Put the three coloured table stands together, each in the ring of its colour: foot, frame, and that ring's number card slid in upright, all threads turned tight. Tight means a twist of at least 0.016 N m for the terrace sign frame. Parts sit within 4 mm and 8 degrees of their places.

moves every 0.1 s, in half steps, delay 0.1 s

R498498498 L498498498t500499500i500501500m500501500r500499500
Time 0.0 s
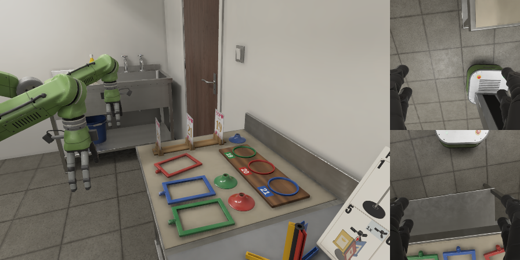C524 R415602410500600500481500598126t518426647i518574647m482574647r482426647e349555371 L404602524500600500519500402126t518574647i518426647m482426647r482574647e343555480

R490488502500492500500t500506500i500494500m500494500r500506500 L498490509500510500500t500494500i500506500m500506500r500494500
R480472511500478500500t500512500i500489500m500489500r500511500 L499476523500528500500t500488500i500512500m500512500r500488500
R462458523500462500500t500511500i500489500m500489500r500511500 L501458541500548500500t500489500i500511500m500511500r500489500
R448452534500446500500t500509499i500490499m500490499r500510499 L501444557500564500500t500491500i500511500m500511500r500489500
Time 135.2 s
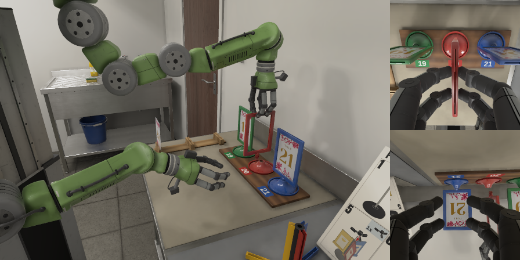C524 R517606407587541528469500595033t518476646i518525647m482524647r482476646e402579341 L559574457499600500537500407003t518509646i518490645m482491646r482510646e483524446

L522508505500454498500
L513510503502472500500
L504504499502488500500
hold
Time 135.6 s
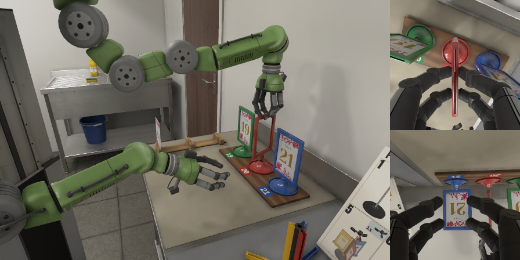C524 R517605407587541528469500595033t518476646i518525647m482524647r482476646e402579341 L564576459499600500562500421003t518509646i518490645m482491646r482510646e488522447

hold
R498498498
hold
hold
L496500499
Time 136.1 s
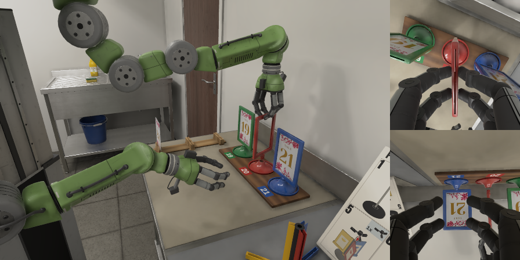C524 R517605407587541528469500595033t518476646i518525647m482524647r482476646e402579341 L564576459500600500562500422003t518509646i518490645m482491646r482510646e488522447

L495502497
L495504497
hold
L498500498
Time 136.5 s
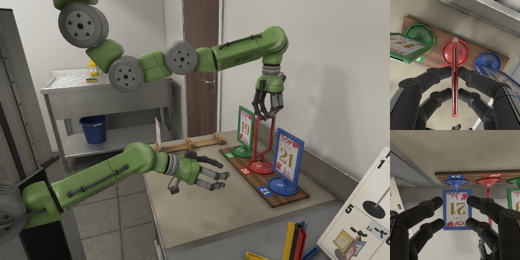C524 R517605407587541528469500595033t518476646i518525647m482524647r482476646e402579341 L564577459500600500562500422003t518509646i518490645m482491646r482510646e488523447

hold
hold
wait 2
L495502497
L495504497
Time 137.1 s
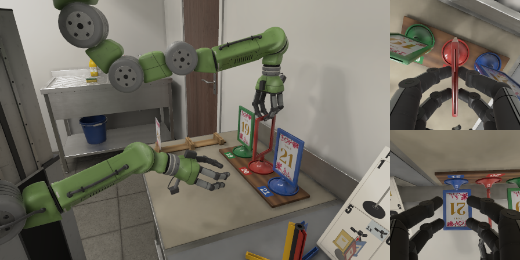C524 R517605407587541528469500595033t518476646i518525647m482524647r482476646e402579341 L564577459500600500562500422003t518509646i518490645m482491646r482510646e488523447

L498506498
L498506498
L498506498
L496504499i500529483m500530482
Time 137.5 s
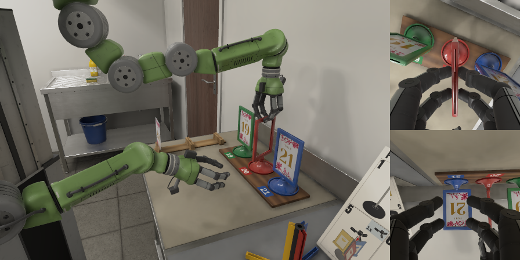C524 R517605407587541528469500595033t518476646i518525647m482524647r482476646e402579341 L564579459500600500562500422003t518509646i518490645m482491646r482510646e488524447

hold
hold
hold
L498502498500530500500
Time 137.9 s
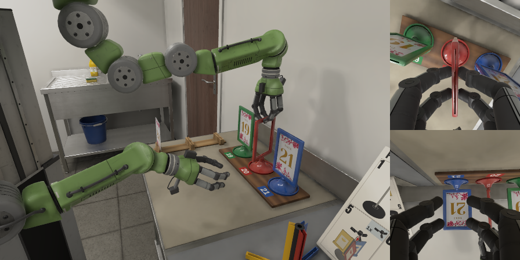C524 R517605407587541528469500595033t518476646i518525647m482524647r482476646e402579341 L564579459500600500562500422003t518509646i518490645m482491646r482510646e488524447

L498502498500562500500
L498502498500588500500
Re500498502 L498502498500604500500e504526501
Re500482502 L498504500500614500500
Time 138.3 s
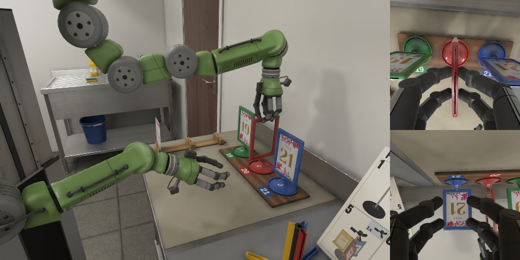C524 R517605407587541528469500595033t518476646i518525647m482524647r482476646e402579341 L564579459500600500536500407003t518509646i518490645m482491646r482510646e488526447

L498504500500616500500
L496504501500616500500e504522501
Re500504500 L496504499500614500500
L498502498500614502500
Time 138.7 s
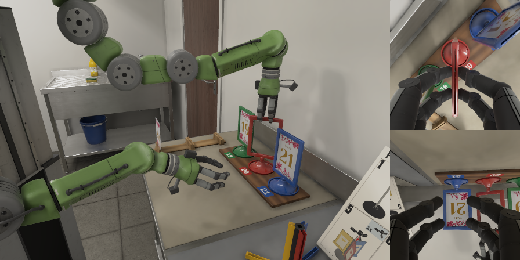C524 R517605407587541528469500595033t518476646i518525647m482524647r482476646e402578341 L564580459500600500446500416003t518509645i518490645m482491646r482510646e489531447

Re502496502 L498504500500614502500e509520502
L498504500500616500500
L498502498500616500500
L498504498500614500500
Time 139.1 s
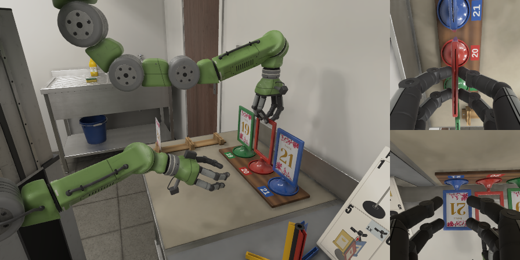C524 R517605407587541528469500595033t518476646i518525647m482524647r482476646e402578341 L564580459500600500401500484003t518509645i518490645m482491646r482510646e490535447

L498504500500614502500
Re500498500 L498502500500616502500e508518500
L498504498500616500500
L498502498500614500500
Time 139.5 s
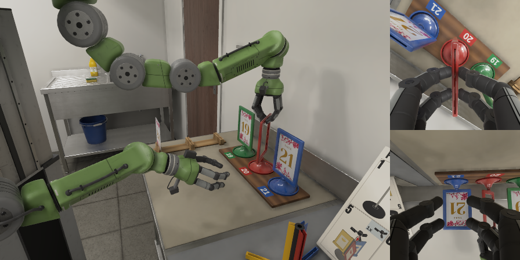C524 R517605407587541528469500595033t518476646i518525647m482524647r482476646e402577341 L564580459500600500423500564003t518509645i518490645m482491646r482510646e491538447

L496504499500614500500
L498504498500616500500
L498502498500616500500
L498504498500614500500
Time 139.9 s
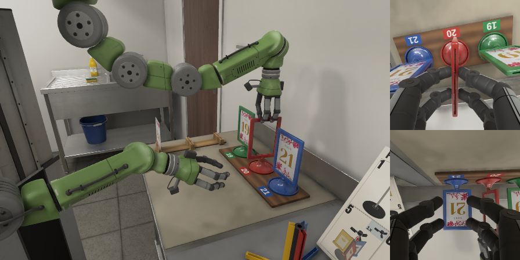C524 R517605407587541528469500595033t518476646i518525647m482524647r482476646e402577341 L564580459500600500497500600003t518509645i518490645m482491646r482510646e491540447

L498502498500614500500
L498502498500616500500
L498504498500616498500
L498504498500616498500
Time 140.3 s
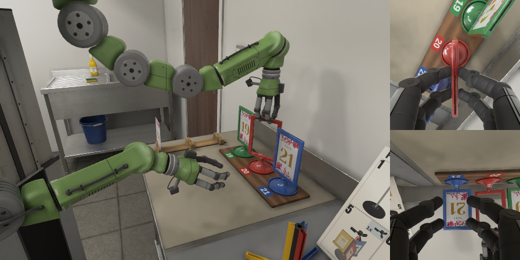C524 R517605407587541528469500595033t518476646i518525647m482524647r482476646e402577341 L564580459499600500573501568003t518509645i518490645m482491646r482510646e492542447

L496504499500614500500
L495504497500614500500
L498502498500612500500
L498502498500598500500
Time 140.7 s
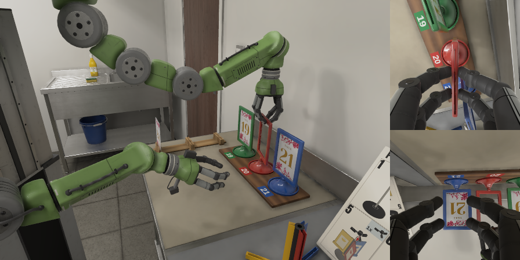C524 R517605407587541528469500595033t518476646i518525647m482524647r482476646e402577341 L564580459500600500600500490003t518509645i518490645m482491646r482510646e492544448

L498502498500576500500
L498502498500542500500
Lm500530483r500470482
L496502499500502498500
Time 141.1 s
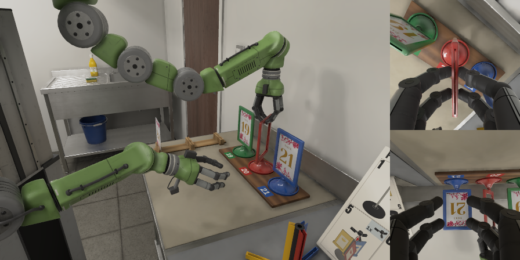C524 R517605407587541528469500595033t518476646i518525647m482524647r482476646e402577341 L564580459499600500580500441003t518509645i518490645m482491646r482510646e493544448

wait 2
Lt500485492i500523488m500523488r500477487
L498500498t500495498i500508497m500508497r500492497
Lt500501500i500499500m500499500r500501500
L497496497t500501500i500499500r500501500
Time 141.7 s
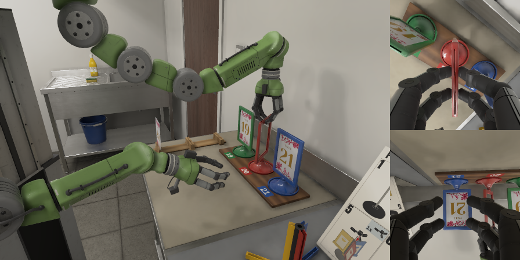C524 R517605407587541528469500595033t518476646i518525647m482524647r482476646e402577341 L564580459500600500579500438004t518510646i518490646m482491646r482510646e493544448

L497488497500496500500t500501500i500499500m500499500r500501500
L498478498500486500500t500502500i500498500m500499500r500502500
L496466499500464500500t500506500i500495500m500493500r500505500
Re500502502 L493462497500440500500t500510500i500490500m500489500r500510500e498456498
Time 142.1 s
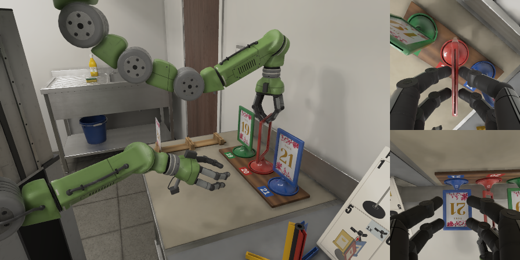C524 R517605407587541528469500595033t518476646i518525647m482524647r482476646e402577341 L565578459500600500581500442009t518512646i518487646m482488647r482513646e493543448

L495474497500416500500
L495488497502396500500
L496498499500388500500
L498498498500386500500t500501501
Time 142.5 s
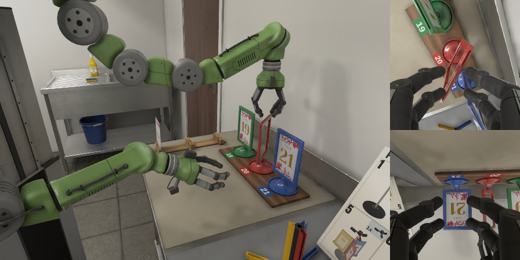C524 R517605407587541528469500595033t518476646i518525647m482524647r482476646e402578341 L564574459500600500600500497028t518522646i518478646m482478647r482522646e492536447

L498498498500386500500
L497498497500386500500
L498496498500386500500
L496496499500386500500
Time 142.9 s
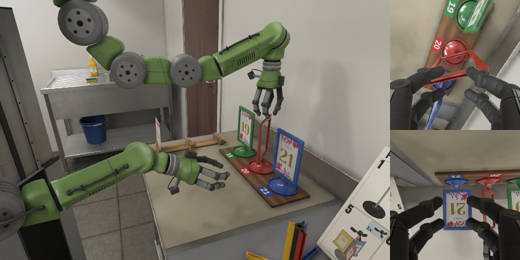C524 R517605407587541528469500595033t518476646i518525647m482524647r482476646e402578341 L564574459500600500568500573030t518523647i518477646m482477647r482523646e491532447

L496498499500386500500
L498498498500386500500
L498498498500386500500
L498498498500386500500
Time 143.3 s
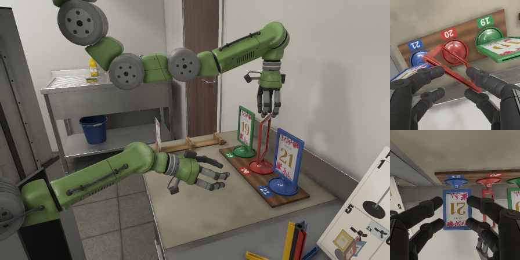C524 R517605407587541528469500595033t518476646i518525647m482524647r482476646e402578341 L564574459500600500489500599030t518523647i518477646m482477647r482523646e489528447

L497498497500386500500
Re502502502 L497496497500386500500e500482498
L496496499500386500500e504494499
L496498499500386500500e504502499
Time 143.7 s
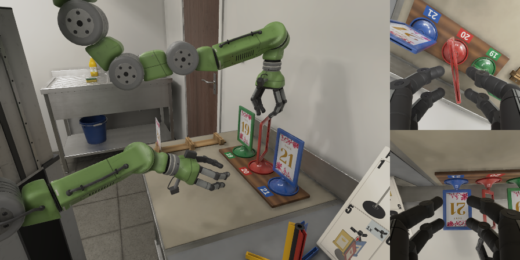C524 R517605407587541528469500595033t518476646i518525647m482524647r482476646e402578341 L564574459500600500418500558030t518523647i518477646m482477647r482523646e489523447

L496498499500386500500e504504499
L498498498500386500500
L498498498500386500500e502496500
L498498498502386500500e502502500
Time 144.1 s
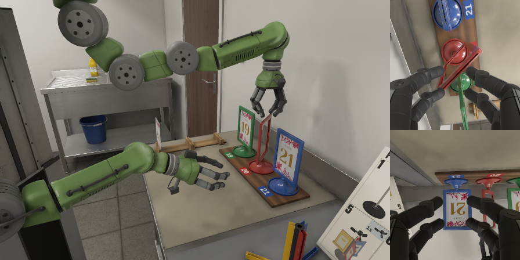C524 R517605407587541528469500595033t518476646i518525647m482524647r482476646e402578341 L564574459500600500403500477030t518523647i518477646m482477647r482523646e489522447

L496496499502386500500e502504500
L497494497500386500500e502500500
Re502486502 L497498497500386500500e502500500
L498498498500386500500e502500502
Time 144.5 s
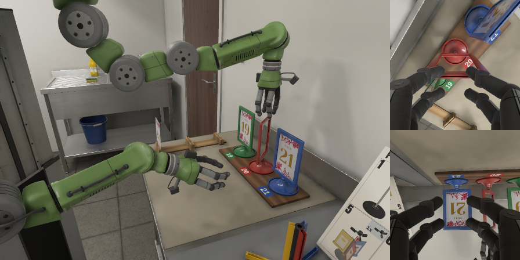C524 R517605407587541528469500595033t518476646i518525647m482524647r482476646e402579341 L564574459499600500453500412030t518523647i518477646m482477647r482523646e489523447

L496500499500386500500
L496500499502388500500e500498500
L498496498502404500500
L497498497500426500500e500498500
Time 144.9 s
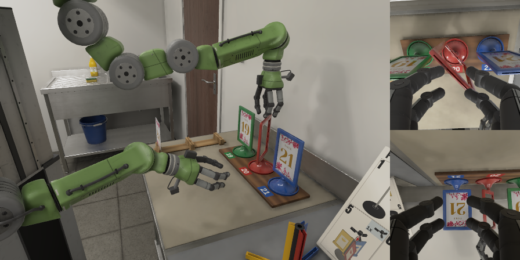C524 R517605407587541528469500595033t518476646i518525647m482524647r482476646e402578341 L564574459499600500525500403030t518523647i518477646m482477647r482523646e489522447

L498496498500458498500
Re502492502 Le500504500
hold
hold
